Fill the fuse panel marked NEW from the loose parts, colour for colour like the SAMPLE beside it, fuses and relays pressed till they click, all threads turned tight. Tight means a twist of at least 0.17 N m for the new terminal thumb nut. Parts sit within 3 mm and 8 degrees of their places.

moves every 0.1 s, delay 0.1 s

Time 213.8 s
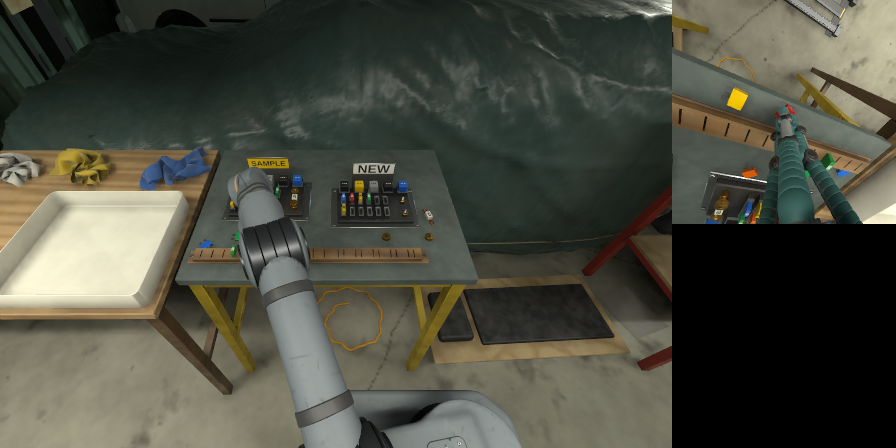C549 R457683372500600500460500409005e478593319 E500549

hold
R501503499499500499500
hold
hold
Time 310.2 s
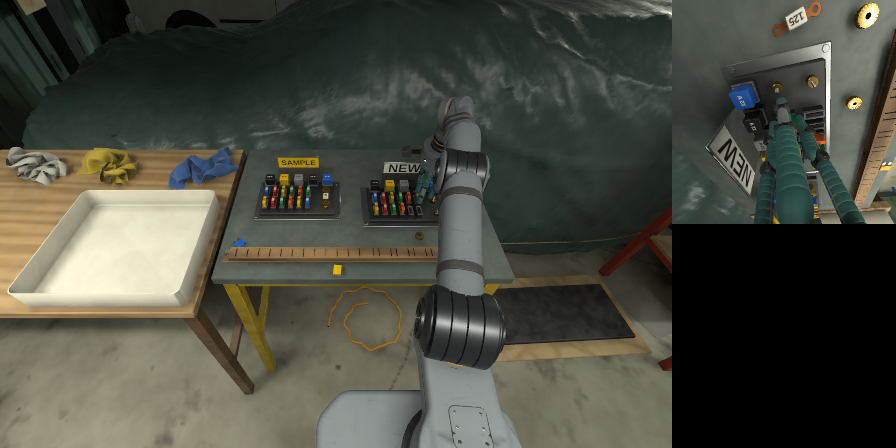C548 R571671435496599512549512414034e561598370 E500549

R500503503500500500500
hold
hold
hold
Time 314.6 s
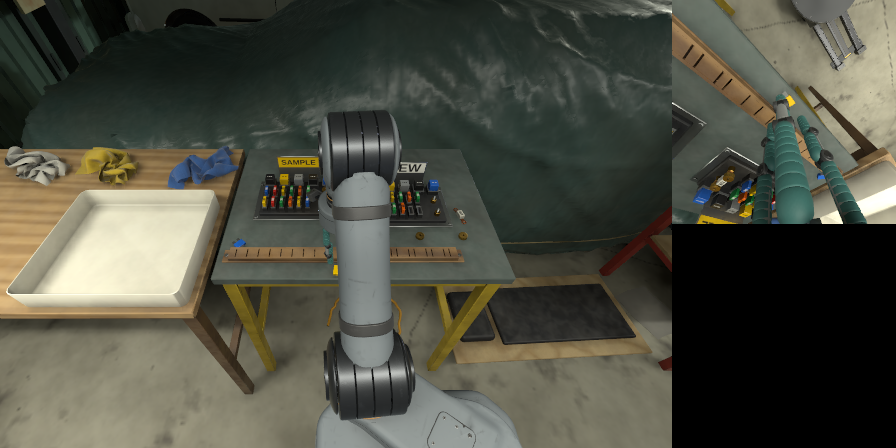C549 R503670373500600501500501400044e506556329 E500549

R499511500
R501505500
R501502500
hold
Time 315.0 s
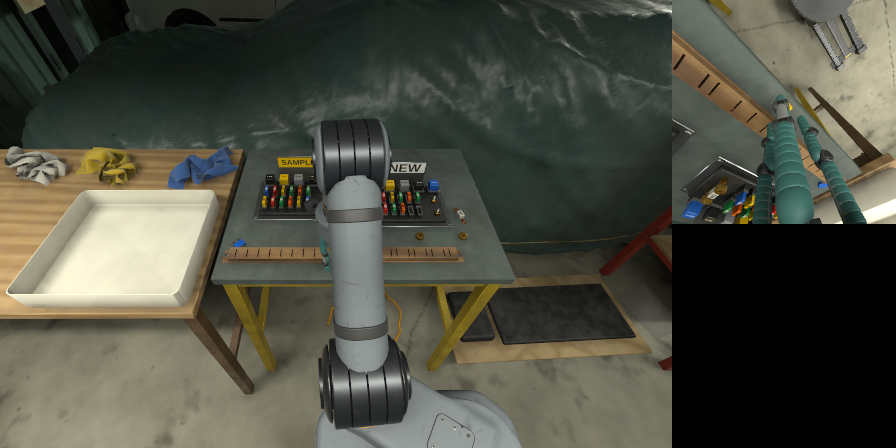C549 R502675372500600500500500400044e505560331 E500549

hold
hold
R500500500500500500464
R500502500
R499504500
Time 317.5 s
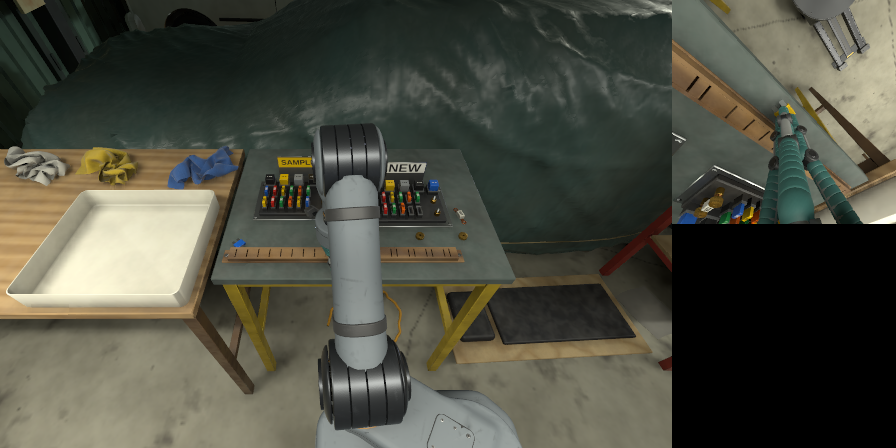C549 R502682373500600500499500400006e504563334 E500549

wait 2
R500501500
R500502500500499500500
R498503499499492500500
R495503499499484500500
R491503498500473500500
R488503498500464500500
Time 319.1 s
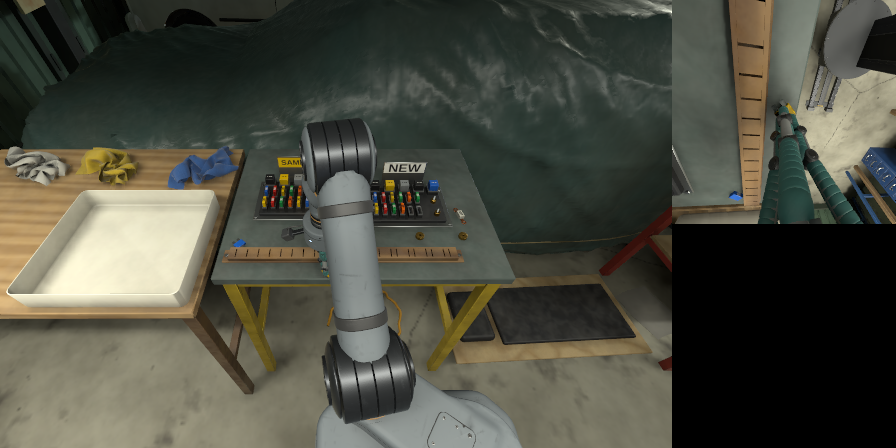C549 R494682372500600500576500435006e501563335 E500549

hold
hold
R500498499501499499500
R499494499503498496500
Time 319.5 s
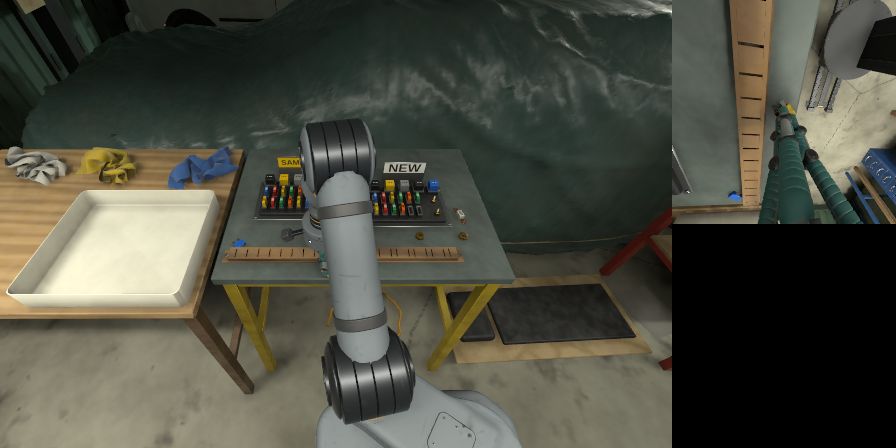C549 R494682372500600500576500435006e500562335 E500549

R499492498508496491500
R498493497512494486500
R497495496514492482500
R496495498515490479538
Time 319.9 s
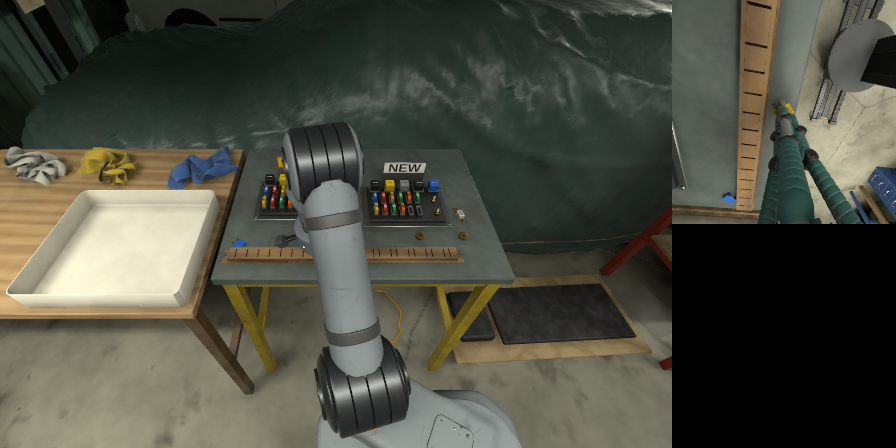C549 R494679371512599511580497440006e494560327 E500549

R497494498512486479500
R497492499509482479500
R498492500505484483500
R498494499502488489500
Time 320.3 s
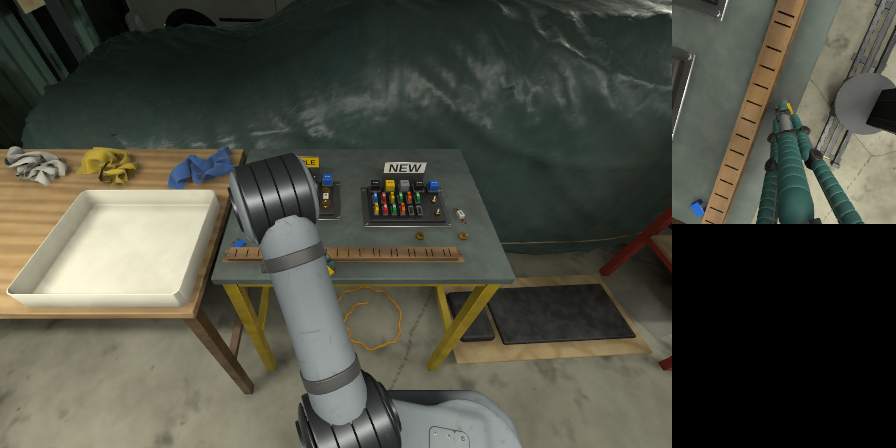C549 R493677370534589531588482455022e481564315 E500549

R499497500500493494500
hold
hold
hold
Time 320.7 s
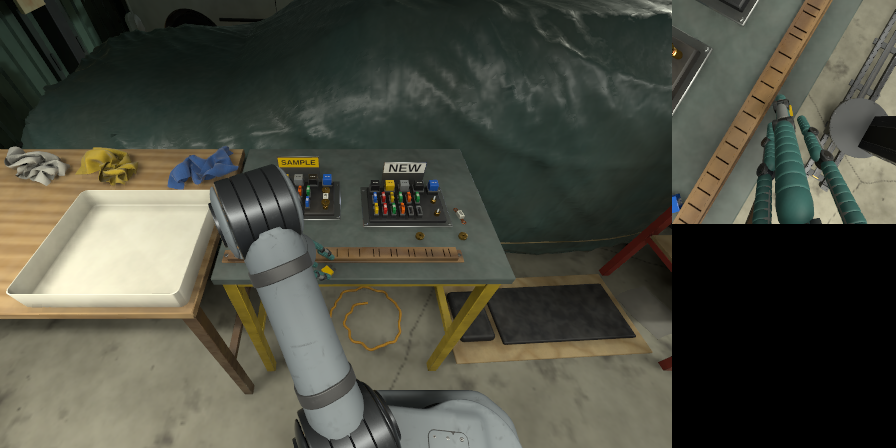C549 R492675370540584537590473465044e478565313 E500549

hold
R501503500500501500500
R502506502
R504509504500501500500
R506511505500501500500
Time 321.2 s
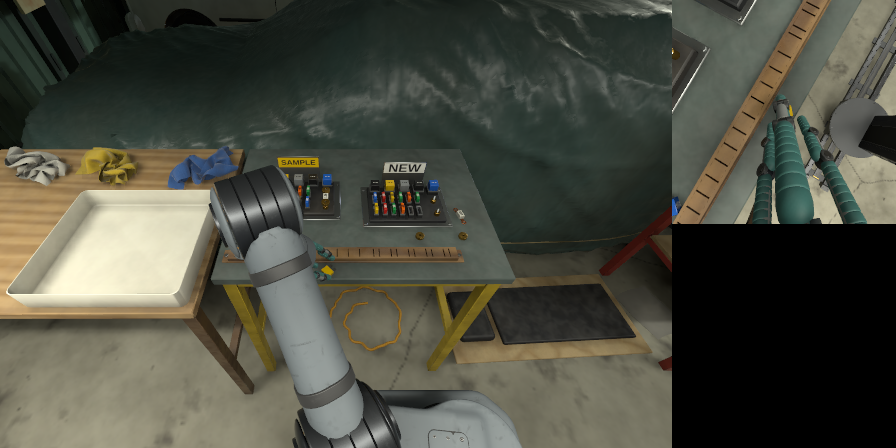C549 R493676370540584536589473464044e478566314 E500549

R506509505
R503506504
R501504501
R501503500
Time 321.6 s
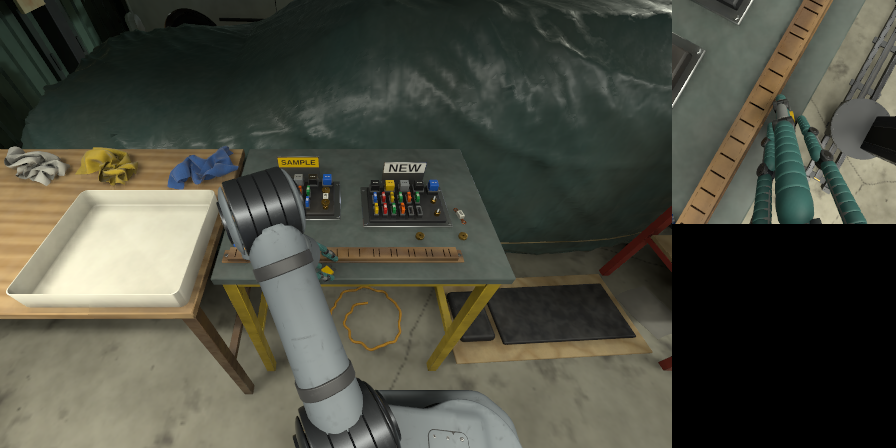C549 R495680372541584536589473463044e478569317 E500549

R500502500
hold
hold
R501502500500501500489
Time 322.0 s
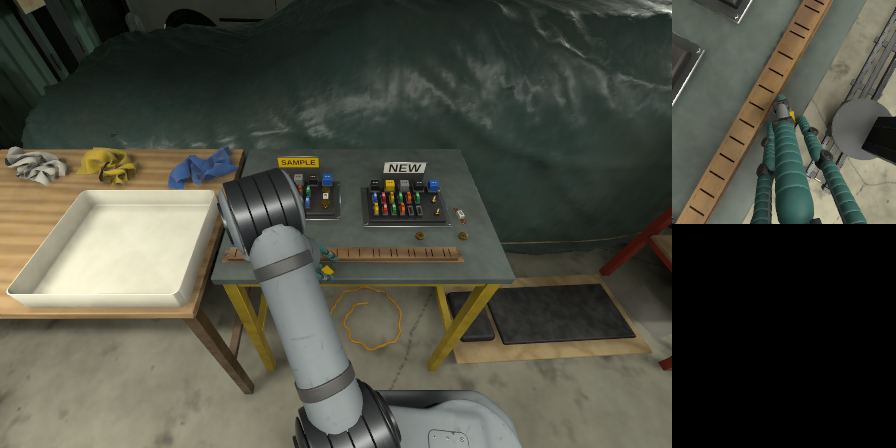C549 R495681372540584536589473463044e478569317 E500549

hold
hold
hold
hold
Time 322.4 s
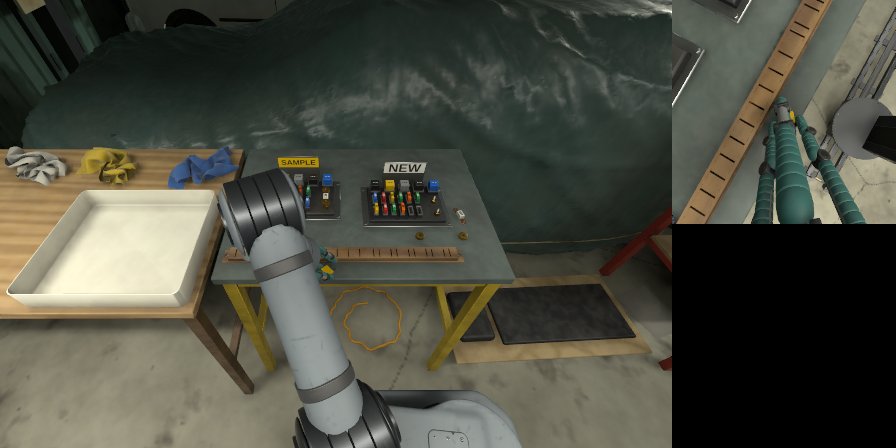C549 R495681372540584536589473463036e478569317 E500549

hold
R501492500
R501483500500502501500
R501476504502508505500
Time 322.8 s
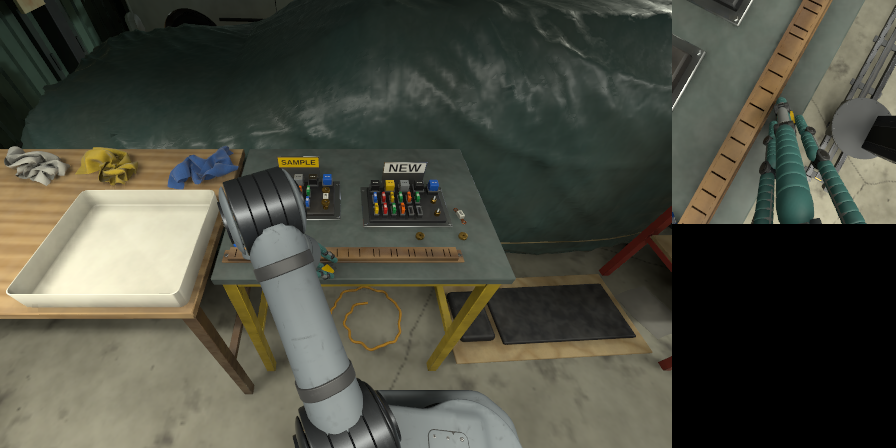C549 R495679372540584536589473462035e479568316 E500549

R503476507504516510500
R505485511506526515500
R506495514507533518500
R506500515507537519500
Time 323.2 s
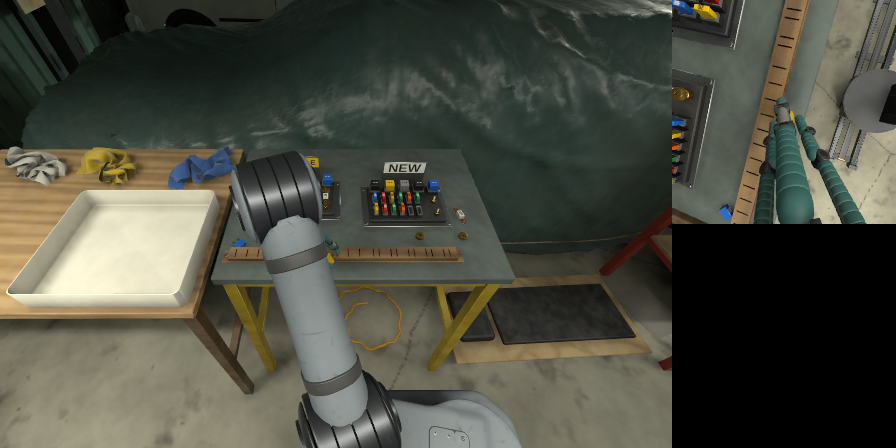C549 R497671375535588531577491437035e484562316 E500549

R506500515506538519500
R507500515505539518500
R507500515504539517500
R506500515503539516500
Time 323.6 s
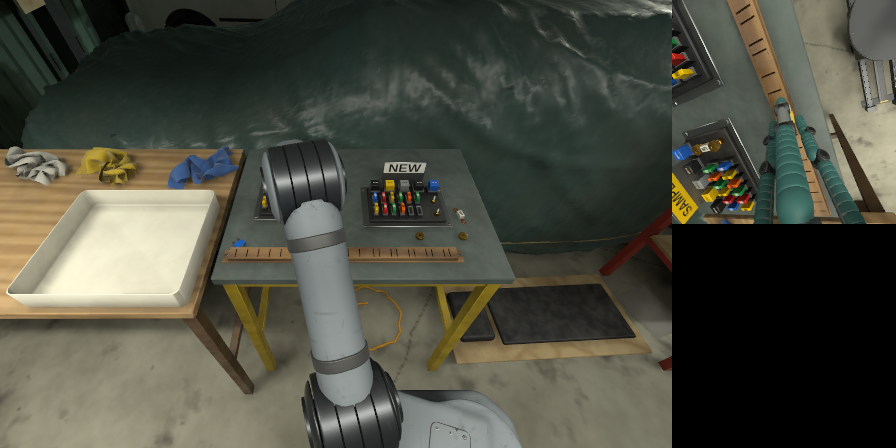C549 R499671382525594521529514405035e491562322 E500549

R506500514501540515500
R506500514500540514500
R506500515499541513500
R506500515498541512500
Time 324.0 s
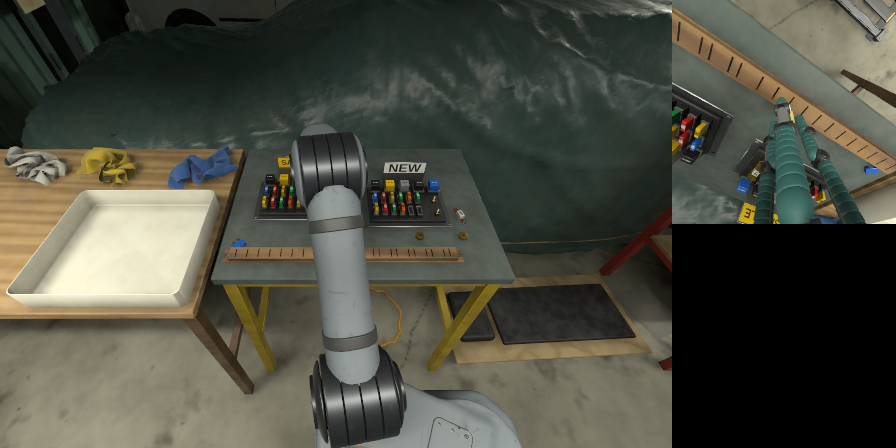C549 R502671388514598511467515407035e498564330 E500549

R506501515497540510500
R506507513497535508500
R505511511497530507500
R503512506498519504500
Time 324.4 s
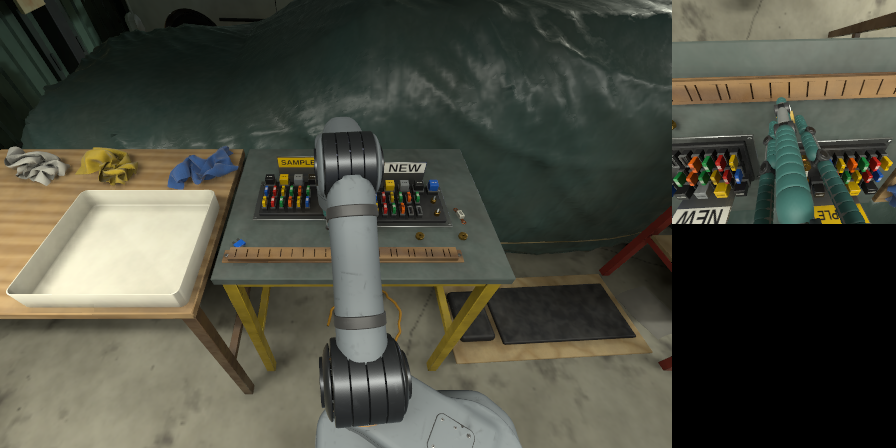C549 R505672394503600502421503439035e505570340 E500549

R501509503499509502500
R499505501500503501500
hold
hold
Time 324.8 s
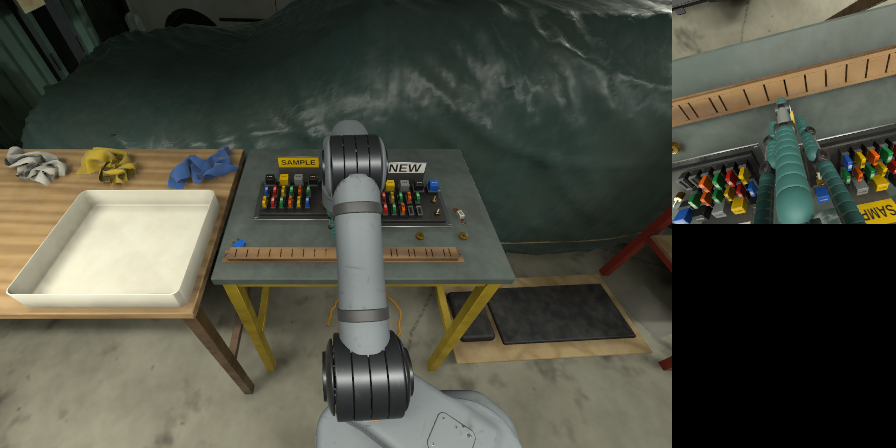C549 R505676395500600500413499451035e507574344 E500549

hold
hold
R501502497
R501503494e498503494
R501502493e498502493
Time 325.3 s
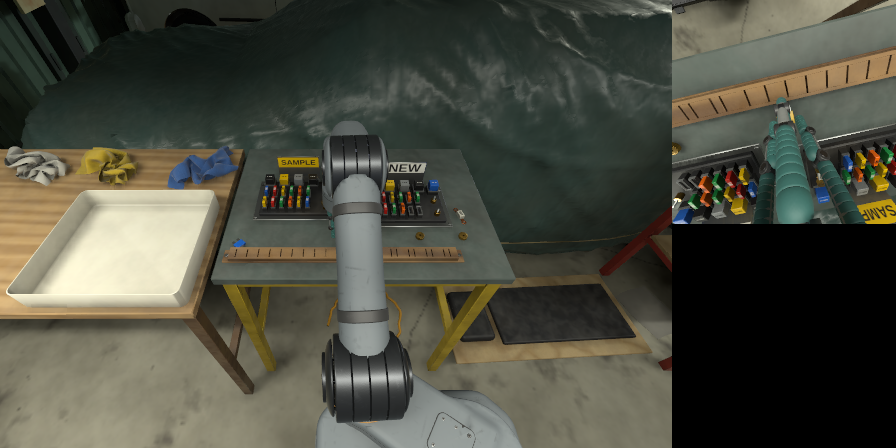C549 R505676394500600500413500451035e507573343 E500549

R500500492501499499500e497498494
R500497493e498493494
R500495492
R500494489499501500497
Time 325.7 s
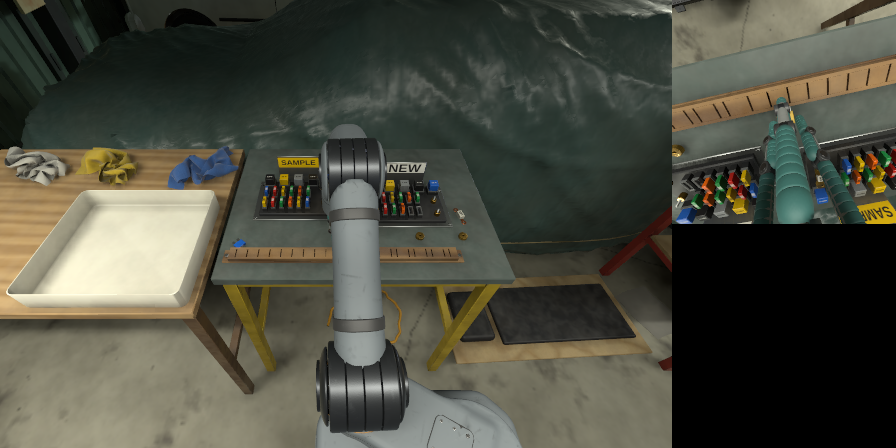C549 R505676392500600501414501450035e506572340 E500549

R500495488
R500497489499500500500
R500499490499500500490
R500499492
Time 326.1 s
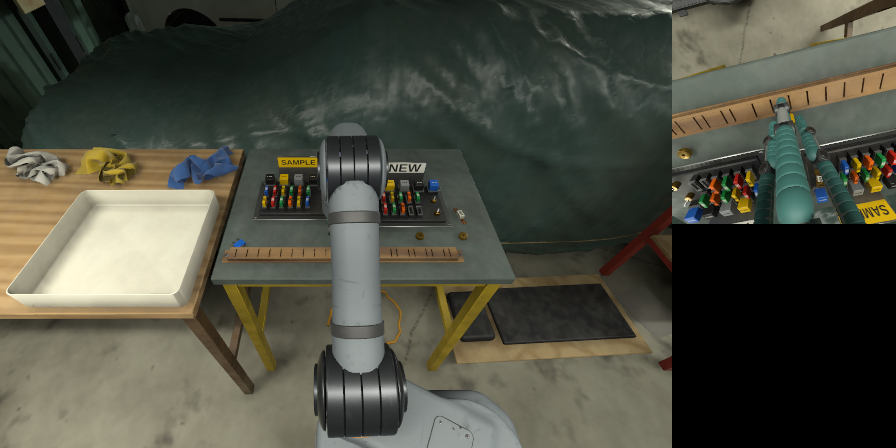C549 R505674387500600501413501450035e506569337 E500549

hold
hold
R500498499
R500491500
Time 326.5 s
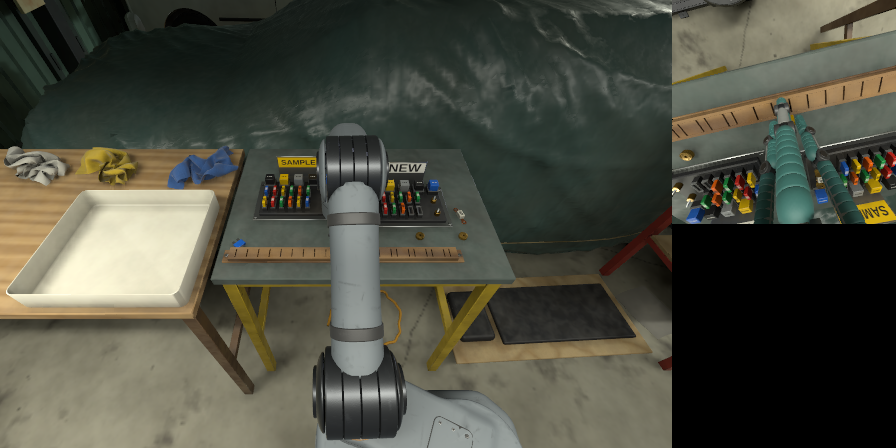C549 R505674386500600501413501451034e506568335 E500549

R501481501499499500500
R504468504500496500500
R510461509500492500500
R523471516499482500500
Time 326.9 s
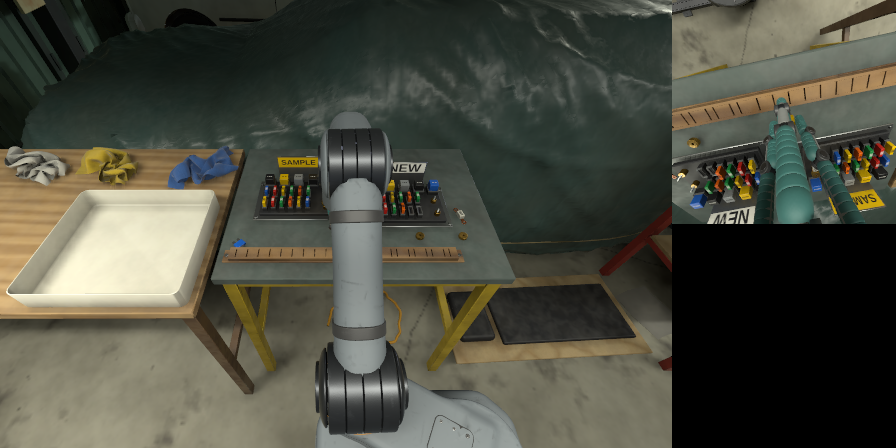C549 R507663387500600501415501447034e507565334 E500549

R536486524499473501500
R546496530499466501500
R550499533500461501500
R551500533501460501500
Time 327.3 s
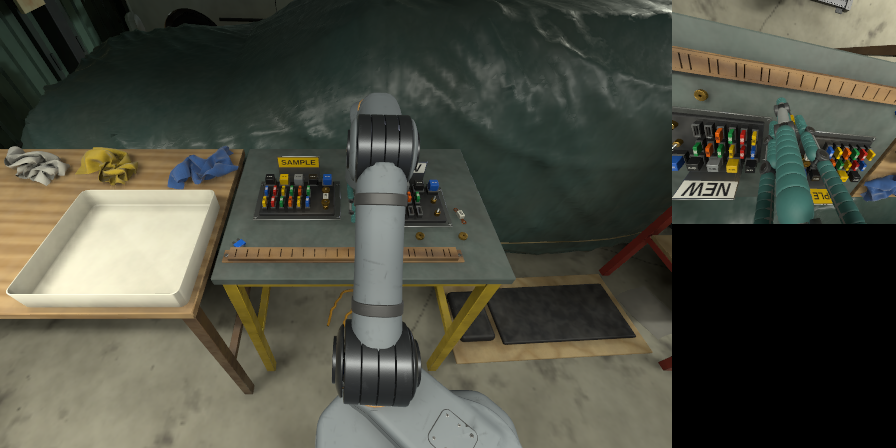C549 R522657397501600499445499417034e516564340 E500549

R551500533501460501500
R552500534501459501500
R551501533501460501500
R549503531501462501500
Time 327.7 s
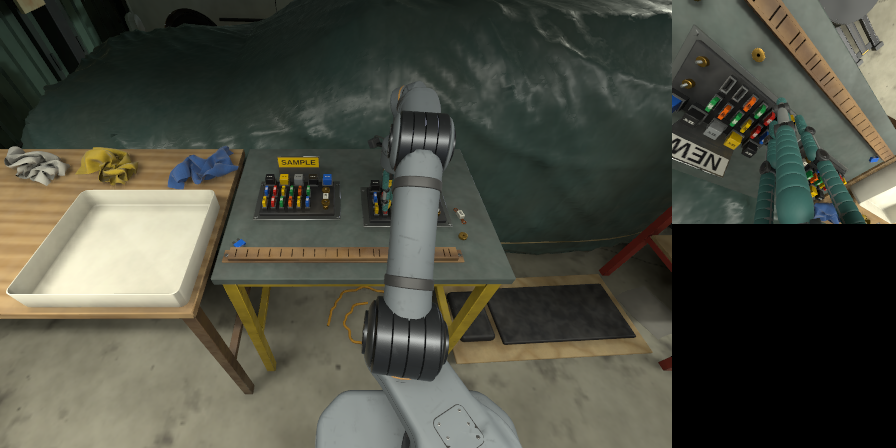C549 R545657411500600499502499400034e533570353 E500549

R545506529501465500500
R534513522501473500500
R522518515501482501500
R510516508501491500500
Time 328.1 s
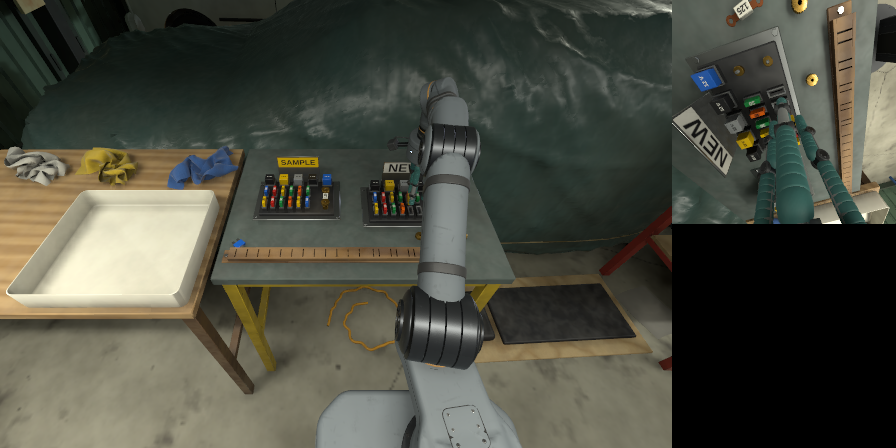C549 R561661421500600499546499411034e549582364 E500549

R502510503
R499505500
hold
hold
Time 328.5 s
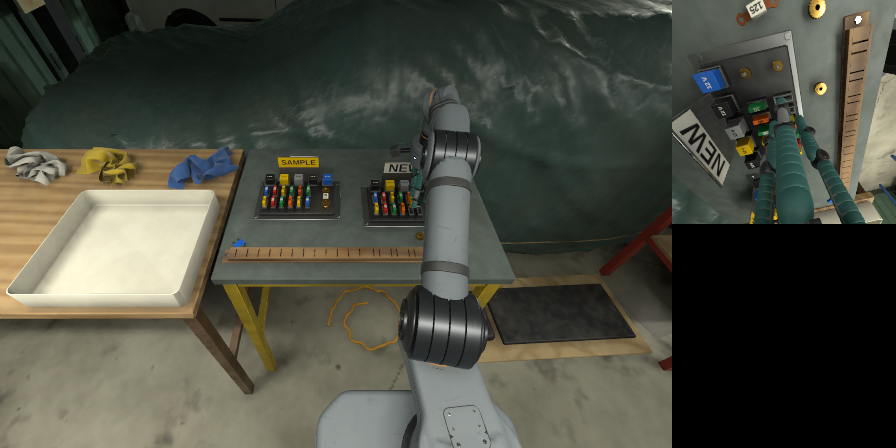C549 R563665423501600500550500413034e551586365 E500549

hold
hold
hold
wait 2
R501501499500500501500
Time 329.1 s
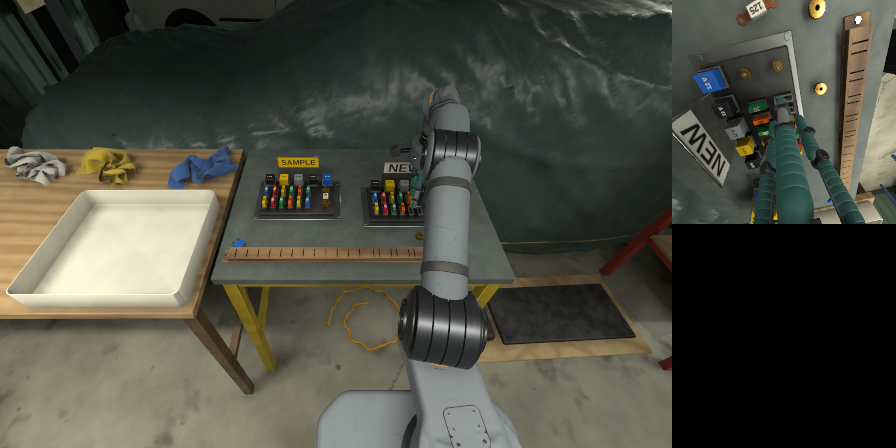C549 R563665423501600500550500413034e551586365 E500549

R502503498501500502500
R503504497501500502500
R501504499
R500504500
